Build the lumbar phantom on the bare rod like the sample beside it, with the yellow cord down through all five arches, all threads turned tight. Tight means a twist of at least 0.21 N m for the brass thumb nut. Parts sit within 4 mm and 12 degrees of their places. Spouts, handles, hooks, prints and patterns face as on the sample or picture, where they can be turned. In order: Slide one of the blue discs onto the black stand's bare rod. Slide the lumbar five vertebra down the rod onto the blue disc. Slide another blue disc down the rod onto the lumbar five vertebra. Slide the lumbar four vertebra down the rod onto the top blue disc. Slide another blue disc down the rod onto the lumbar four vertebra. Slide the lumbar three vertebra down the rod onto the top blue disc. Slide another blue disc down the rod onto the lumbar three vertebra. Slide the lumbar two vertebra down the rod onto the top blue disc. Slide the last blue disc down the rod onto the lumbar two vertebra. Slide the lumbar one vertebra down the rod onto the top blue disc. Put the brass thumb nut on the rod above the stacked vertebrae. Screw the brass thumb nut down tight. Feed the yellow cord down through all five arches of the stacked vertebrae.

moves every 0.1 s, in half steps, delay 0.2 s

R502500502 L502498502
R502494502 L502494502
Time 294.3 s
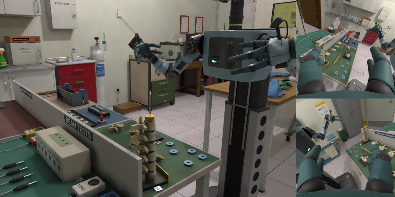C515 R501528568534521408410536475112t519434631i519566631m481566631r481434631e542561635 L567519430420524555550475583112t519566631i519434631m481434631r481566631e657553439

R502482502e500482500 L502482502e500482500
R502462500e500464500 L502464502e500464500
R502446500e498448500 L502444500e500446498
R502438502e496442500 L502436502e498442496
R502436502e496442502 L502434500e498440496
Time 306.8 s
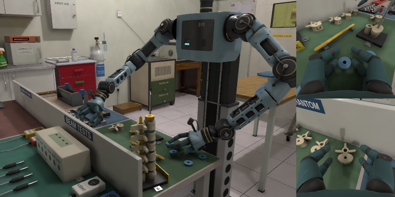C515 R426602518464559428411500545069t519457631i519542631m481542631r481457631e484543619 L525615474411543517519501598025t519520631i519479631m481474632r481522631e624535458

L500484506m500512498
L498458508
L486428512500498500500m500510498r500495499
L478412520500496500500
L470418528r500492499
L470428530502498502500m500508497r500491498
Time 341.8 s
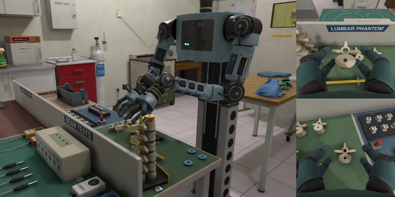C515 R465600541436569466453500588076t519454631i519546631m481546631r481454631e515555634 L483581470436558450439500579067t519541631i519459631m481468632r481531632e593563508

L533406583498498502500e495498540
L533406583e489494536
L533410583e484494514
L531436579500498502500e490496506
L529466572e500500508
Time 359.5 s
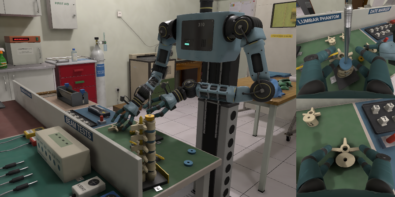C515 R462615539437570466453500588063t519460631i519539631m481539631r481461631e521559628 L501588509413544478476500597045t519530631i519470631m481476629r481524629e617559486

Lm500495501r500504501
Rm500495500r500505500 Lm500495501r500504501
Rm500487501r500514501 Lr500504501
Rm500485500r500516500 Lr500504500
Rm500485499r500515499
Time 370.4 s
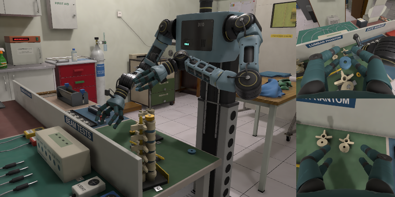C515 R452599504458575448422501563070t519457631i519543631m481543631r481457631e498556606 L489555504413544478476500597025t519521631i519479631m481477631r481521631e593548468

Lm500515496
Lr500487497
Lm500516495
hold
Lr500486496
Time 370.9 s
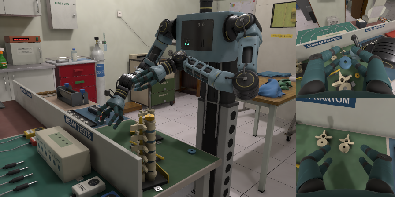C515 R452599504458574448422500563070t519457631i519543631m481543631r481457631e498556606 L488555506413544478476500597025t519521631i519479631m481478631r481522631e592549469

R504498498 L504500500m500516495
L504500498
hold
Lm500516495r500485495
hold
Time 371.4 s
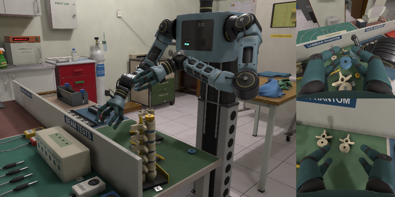C515 R453599504458574448422500563070t519457631i519543631m481543631r481457631e498556606 L488555505413544478476500597025t519521631i519479631m481478631r481522632e592549469

Lm500517495
Lr500484495
L512500504m500517494
L530500508
L550502515r500484494
L564500517m500518494e540502495
L564504517r500483494e540500495
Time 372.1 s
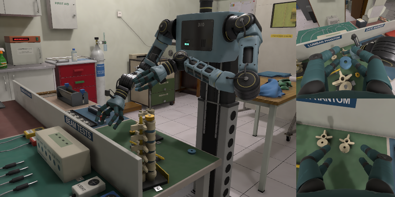C515 R453599504458574448422500563070t519457631i519543631m481543631r481457631e498556606 L490555506413544478476500597025t519521631i519479631m481478631r481522632e594549469

L550506513
L532512509
L516514504
L506522502r500482494
L502536502m500519493
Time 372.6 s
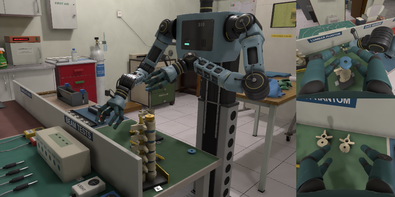C515 R453599504458574448422500563070t519457631i519543631m481543631r481457631e498556605 L501556509413544478476500597025t519521631i519479631m481478631r481522631e601549468

L502554502
L502574500e536520527
L502584500e545528541
L502582500r500481493e545530547
L502568502m500519493e535524541
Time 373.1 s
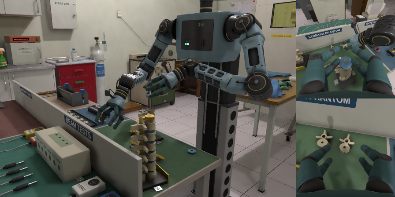C515 R453599504458574448422500563070t519457631i519543631m481543631r481457631e498556605 L501565509413544478476500597025t519521631i519479631m481478631r481522631e605551470

L502548500e525516532
L502528500e516510522
Lm500520493r500480493
hold
hold
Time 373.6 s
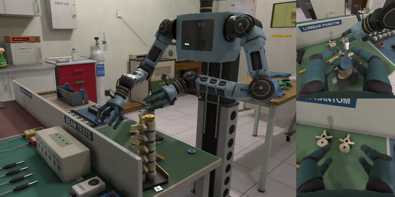C515 R453599504458574448422500563070t519457631i519543631m481543631r481457631e498556605 L501578509413544478476500597025t519521631i519479631m481478631r481522631e613556478

Lt500506500i500494500m500514494r500486494
Lt500510500i500490500m500509495r500490495
Lm500508495r500492495
Lm500506496r500493496
Lm500505497r500494497
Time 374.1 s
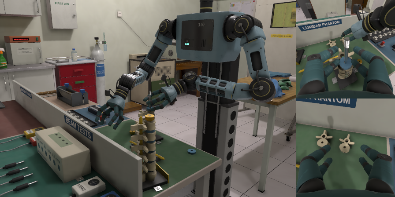C515 R453599504458574448422500563070t519457631i519543631m481543631r481457631e498556605 L501579509413544478476500597039t519528631i519473632m481478630r481523630e613556479

Lm500503498r500495498
Lm500502499r500497499
Lm500501500r500498500
Lm500500501r500499500
Lm500499501r500500501
Lm500498501r500501501
Lm500496501r500502501
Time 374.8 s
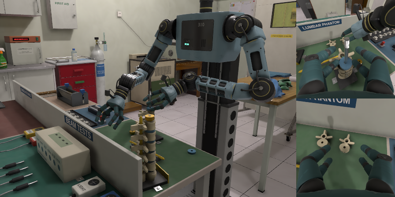C515 R453599504458574448422500563070t519457631i519543631m481543631r481457631e498556605 L501579509413544478476500597045t519531631i519469631m481477629r481524629e613556479

Lm500494501r500503501
Lm500495501r500504501
Lr500505501
hold
hold
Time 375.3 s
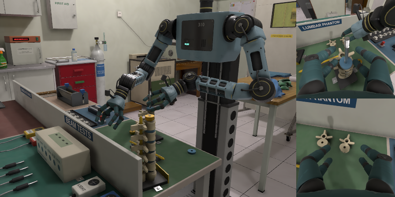C515 R453599504458574448422500563070t519457631i519543631m481543631r481457631e498556605 L501579509413544478476500597045t519531631i519469631m481471631r481527631e613556479

hold
hold
R504500494502500498500t500504500i500494500m500495500r500506500 L508480504
R506500488506500496500t500515499i500477498m500477498r500523498 L518460506
R506502478510500494500t500506500i500491500m500491500r500509500 L542448509
R508504472512500492500t500518497i500473494m500473494r500527494 L562450505
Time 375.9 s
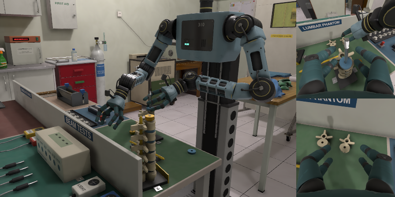C515 R453599503459575448422501563065t519459631i519540631m481541631r481460631e498556605 L502578509413544478476500597045t519531631i519469631m481470631r481530631e613556479

R511502464512500490500t500495500i500509500m500508500r500491500 L570460473e559460459
R515504460512502490500i500511501m500511501r500489501 L567476435500502498500e567434435
R515504454512502490500 L556506405500508492500e567410415
R515506452510502492500 L548538397500516484500e563396415
R515506450 L542566401500524476500
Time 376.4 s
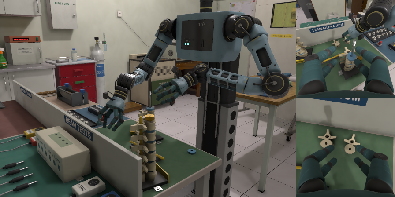C515 R455600496463581455423500564053t519464631i519533631m481533631r481467631e497555596 L514569504413545479477500597045t519531631i519469631m481470631r481530631e622550473

R517506454504500496500 L539582409502528472500
R517504454500500500500 L539590415502530470500
R517504456498502502500 L543590421502530474500
R517502458494502506500 L555590429502530484500
R517504462492502506500 L569584441502528498500
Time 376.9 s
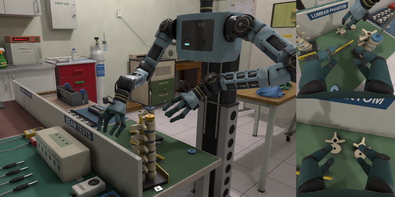C515 R458602486466584459423500564059t519462631i519538631m481538631r481462631e498552583 L523585484420560495495502600045t519531631i519469631m481470631r481530631e633530458

R514502472492500506500 L573568463504524512500
R510500480492500506500e502496488 L570552487504520520500
R508500486494500506500 L566542501504516522500
R506500488494500504500 L566538507504512524500
R506500490494500504500 L568534505504508526500
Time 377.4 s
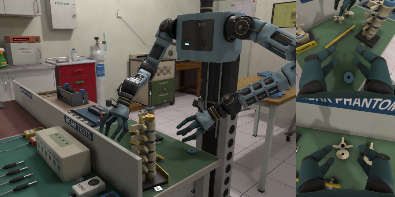C515 R460603478462581455424500565060t519462631i519538631m481538631r481462631e500552577 L536600474418557511514500599045t519531631i519469631m481470631r481530631e640523459

R504500494 L556524503502504522500
R502500498 L534512503
L512504502500500506500
hold
hold
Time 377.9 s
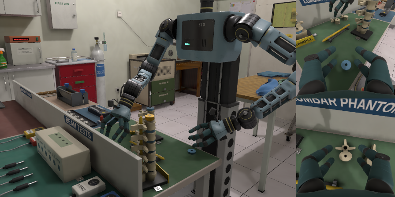C515 R461603476460579453424500565060t519462631i519538631m481538631r481462631e501551576 L547605475412544517519500598045t519531631i519469631m481470631r481530631e652531475

hold
hold
hold
R500498504 L498498504
R498498506
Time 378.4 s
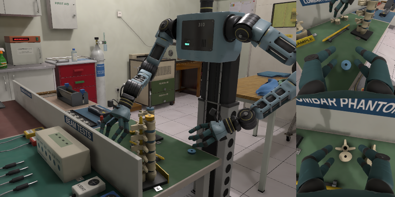C515 R461603476460579453424500565060t519462631i519538631m481538631r481462631e501551576 L546605475412544517519500598045t519531631i519469631m481470631r481530631e652532476

L498498504
L500498504
hold
hold
R498514498
R496530494
